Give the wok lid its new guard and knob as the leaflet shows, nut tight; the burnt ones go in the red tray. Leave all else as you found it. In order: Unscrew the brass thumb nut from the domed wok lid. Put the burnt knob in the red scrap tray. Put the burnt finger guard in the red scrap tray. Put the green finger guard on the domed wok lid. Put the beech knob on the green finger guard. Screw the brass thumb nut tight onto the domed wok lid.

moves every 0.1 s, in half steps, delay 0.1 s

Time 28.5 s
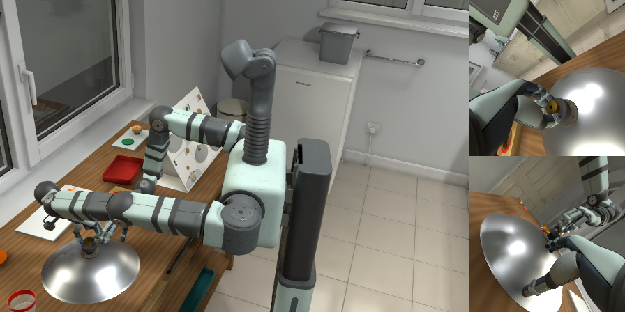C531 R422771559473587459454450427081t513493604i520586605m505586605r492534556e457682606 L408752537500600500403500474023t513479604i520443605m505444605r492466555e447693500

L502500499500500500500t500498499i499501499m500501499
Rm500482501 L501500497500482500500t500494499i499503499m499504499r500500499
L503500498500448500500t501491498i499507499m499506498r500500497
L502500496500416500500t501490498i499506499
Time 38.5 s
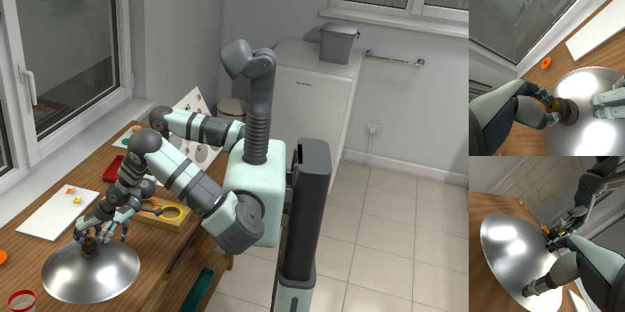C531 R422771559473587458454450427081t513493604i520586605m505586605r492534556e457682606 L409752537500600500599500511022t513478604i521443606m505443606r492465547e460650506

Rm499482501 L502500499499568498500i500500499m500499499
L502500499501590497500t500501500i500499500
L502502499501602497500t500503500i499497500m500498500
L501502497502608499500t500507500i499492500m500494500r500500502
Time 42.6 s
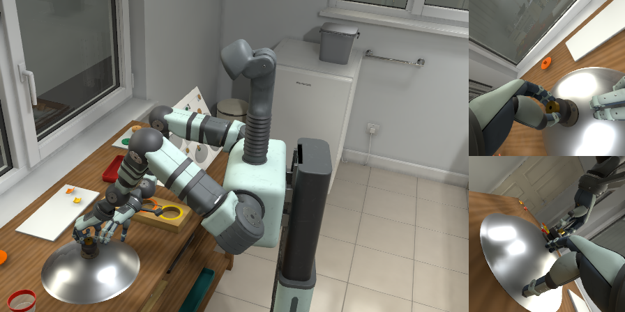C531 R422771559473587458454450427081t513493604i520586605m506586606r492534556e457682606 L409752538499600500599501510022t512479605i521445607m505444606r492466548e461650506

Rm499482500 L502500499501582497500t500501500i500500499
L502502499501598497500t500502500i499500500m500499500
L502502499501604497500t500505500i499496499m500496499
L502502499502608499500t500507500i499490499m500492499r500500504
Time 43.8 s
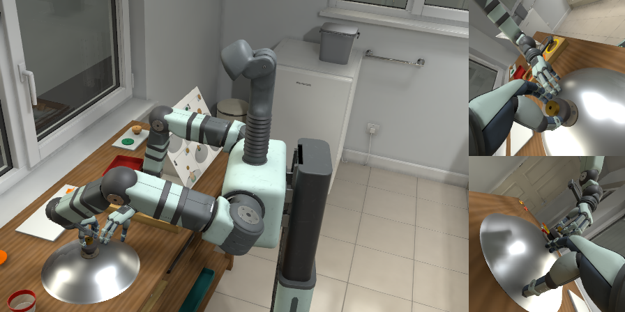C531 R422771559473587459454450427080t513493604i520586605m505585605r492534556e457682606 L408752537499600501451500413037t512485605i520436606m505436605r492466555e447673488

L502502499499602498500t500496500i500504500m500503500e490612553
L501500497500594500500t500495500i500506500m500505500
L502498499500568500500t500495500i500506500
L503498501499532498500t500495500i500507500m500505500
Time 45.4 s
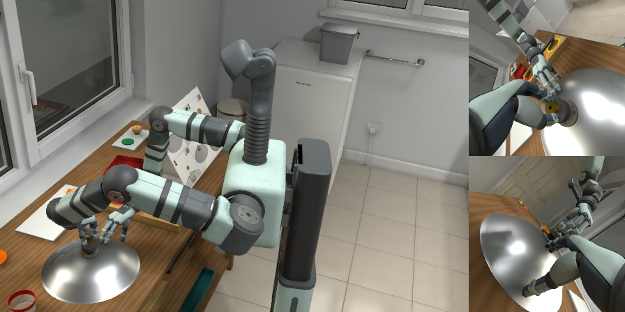C531 R422771559473587458454450427081t513493604i520586605m505586605r492534556e457682606 L409752537500600500481500402020t511478605i521446606m505445605r492466551e449663486

L502498496498392501500r500500498
L503498498498392501500
L503498498498392501500
L503498498499390503500t505489497i498509497m500507498r500499499
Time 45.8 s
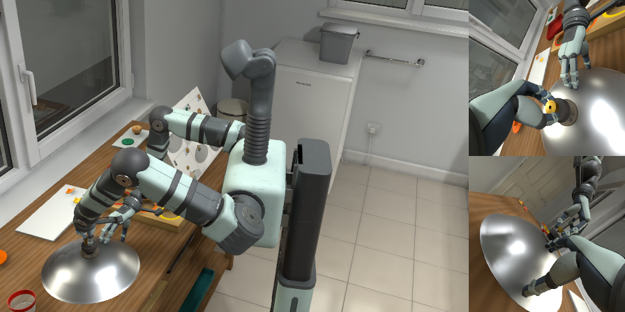C531 R422771559473587458454450427081t513493604i520586605m505586605r492534556e457682606 L409752537500600500556500417020t511477604i521445606m505444605r492466549e456651486

L503498498499392503500
Rm499483501 L503498498498398501500
L503496501498406501500e511520573
Rm499483501 L503496501499428503500t501495499i499506499m500503499e498526543
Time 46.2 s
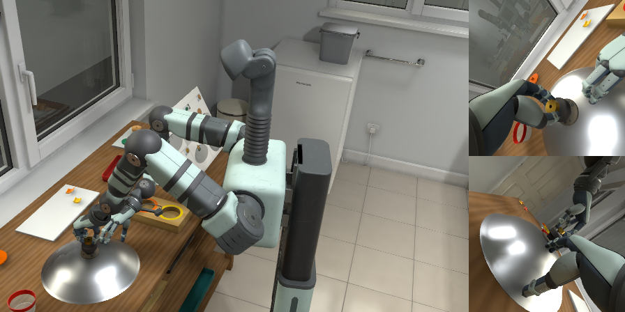C531 R422771559473587458454450427081t513493604i520586605m505586605r492534556e457682606 L409752537500600500599500488020t514477604i521444606m506444606r492465548e461649505

Rm499483501 Lt499500500i500501500m500499500
Rm499483501 L502498499500510500500i500499500
Rm499483502 L502500499499550498500t500501500m500499500
L502502499501580497500i500499500
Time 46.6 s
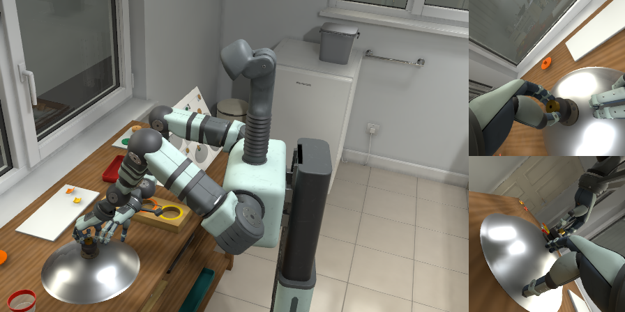C531 R422771559473587458454450427081t513493604i520586605m505586605r492534556e457682606 L409752537499600500600501502023t513478605i521443606m506442606r492465548e460649503

L502502499501598497500t500501500m500499500
L502502499501606497500t500505500i500496499m500496499
Rm500483501 L502500499502608499500t500507500i499492499m500492499r500501504
Rm500483501 L499500498502608499500i499494499m500493499r500501505
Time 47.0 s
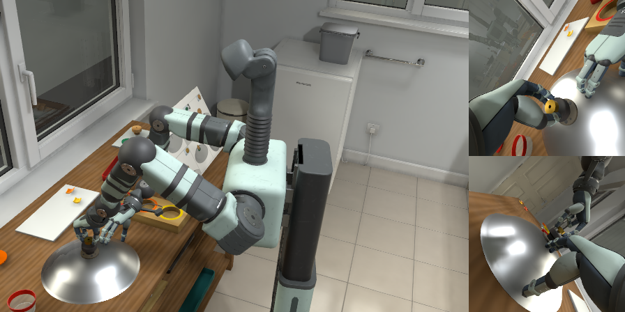C531 R422771559473587459454450427081t513493604i520586605m505586606r492534556e457682606 L409752537500600499583499444026t513479605i521441606m506440606r492465548e457649490

L499500498502610499500i499497500m500497500r500501505
L499502498502610499500m500501500r500500504
L499502498501610497500i499501500
L499502498501608497500t499500500m500502500
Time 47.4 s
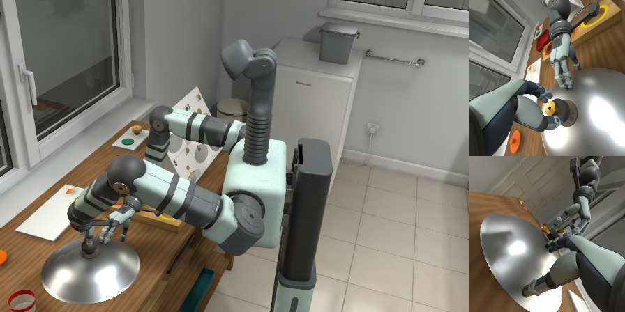C531 R422771559473587459454450427081t513493604i520586605m505586606r492534556e457682606 L409752537499600500509500400037t513485605i520435606m506435605r492467554e451659483

L500500500502608499500
L502500499502608499500
L502500499499608498500
Rm500483500 L501500497499602498500t500496500i500504500m500503500e490610553
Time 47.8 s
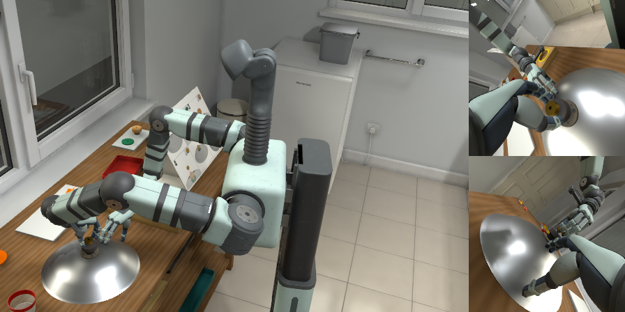C531 R422771559473587458454450427081t513493604i520586605m505586606r492534556e457682606 L409752537499600501443500418036t512485605i520436606m506436605r492466555e447672488

L501502497500596500500t500495500i500506500m500505500
L502500499500568500500t500495500
L503498501499534498500t500495500i500506500m500505500
Rm499483501 Lt500495500i500506500m500505500
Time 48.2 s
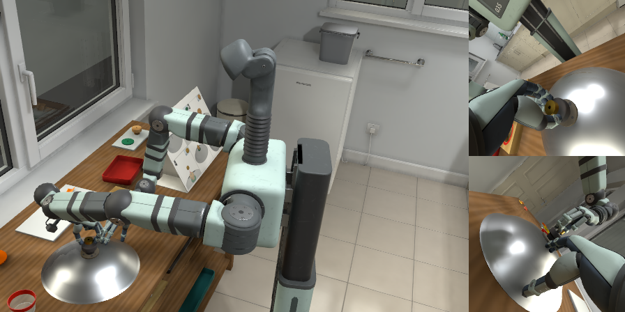C531 R422771559473587458454450427081t513493604i520586605m506586605r492534556e457682606 L408752537499600501404499471028t512481605i520441606m506440605r492466555e446692499

Lt500495500i500506500m500505500
L503500498t500500499i500501500m500503500
Lt501495499i500503499m500501499
Lt501490497i499505498m499503498r500499498
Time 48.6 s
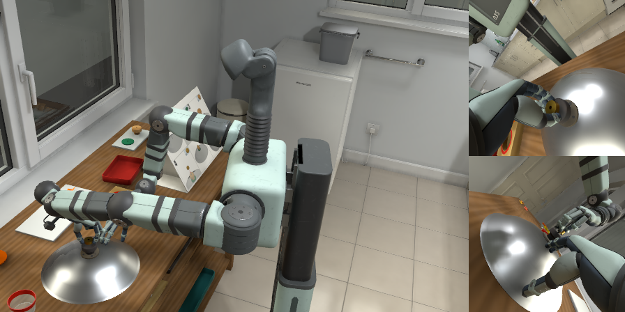C531 R422771559473587459454450427081t513493604i520586605m505586605r492534556e457682606 L408752537500600500403500474022t512479605i520444606m506444606r492466555e447693501

Lt501488497i499506498r500500497
L502500496500494500500
L503500498500464500500m500504499r500500498
L502498499500430500500i499506499r500500498
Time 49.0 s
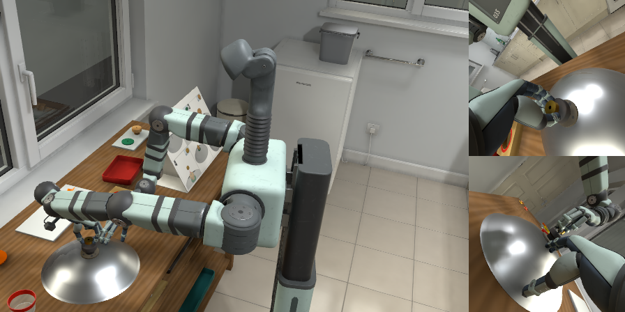C531 R422771559473587458454450427081t513493604i520586605m505586605r492534556e457682606 L408752537500600500405500470020t512478604i520445605m505444605r492466552e447693500

L502498499500408500500t502489498r500500498
L503498501500398500500i499507498r500500498
L503498501501392502500t503488497r500500498
L502498499499392503500r500500498e525404466
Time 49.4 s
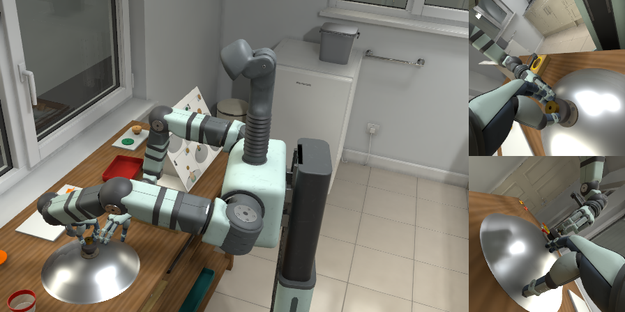C531 R422771559473587459454450427081t513493604i520586605m505586605r492534556e457682606 L409752537500600500444500417020t511478605i520446606m505445605r492466550e446675490

L502498499498390501500r500499498
Rm499482502 L502498499498392501500
L502498499499392503500
L502498499499394503500
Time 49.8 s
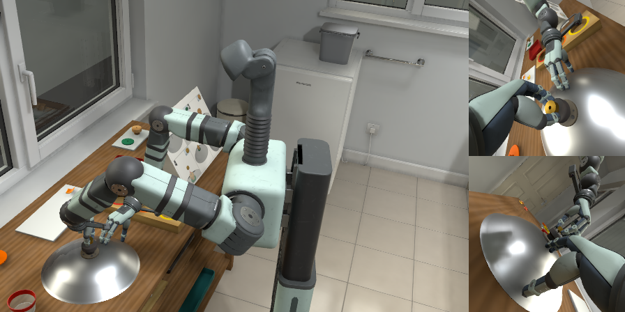C531 R422771559473587458454450427081t513493604i520586605m505586605r492534556e457682606 L409752537500600500521500402020t511477604i520445605m505444605r492465548e452657484

L502498499498392501500m500506498r499499499
L500498500498392501500
L500496500499392503500
L500494500499394503500
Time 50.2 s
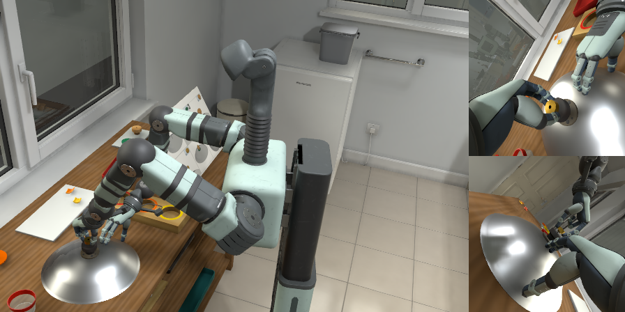C531 R422771559473587458454450427081t513493604i520586605m505586605r492534556e457682606 L409752537500600500589500454020t512477604i520444606m505444605r491464547e459647494

L500494500499400503500
L500494500498414501500t501492498i499507498m500504498e509520566
L500496500498448501500t500497500i500502500m500501500
L500496500498486501500t499500500i500499500m500499500
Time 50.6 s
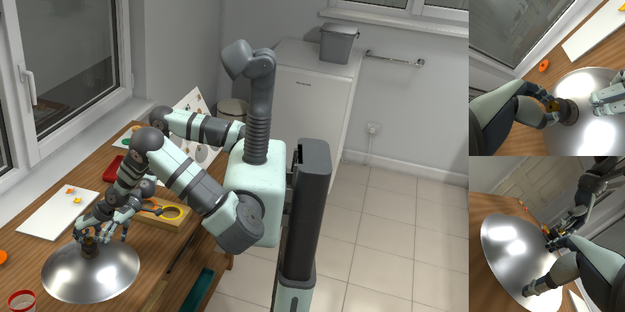C531 R422771559473587458454450427081t513493604i520586605m505586606r492534556e457682606 L409752537500600500600500509021t513477604i520444606m505444605r491464547e461649506

Rm499482500 L502498499500532500500t500500499
L502502499502570499500t500500499i500499500m500499500
Rm500482500 L501504497501592497500t500501500i500499500m500499500
L502504499501604497500t500503500i500497500m500497500e475504406
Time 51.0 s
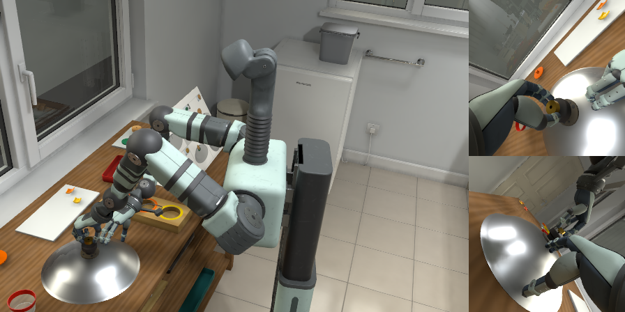C531 R422771559473587458454450427081t513493604i520586605m505586605r492534556e457682606 L409751537500600500598500478024t513478604i520442606m505442606r491464547e460648502

L502502499502606499500t500507500i499493499m500493499r500501502
L501502497502610499500t500506500m500494499r500502505
L500502500502608499500i500497500m500497500r501502506
Rm500483501 L500500500502608499500r501501505
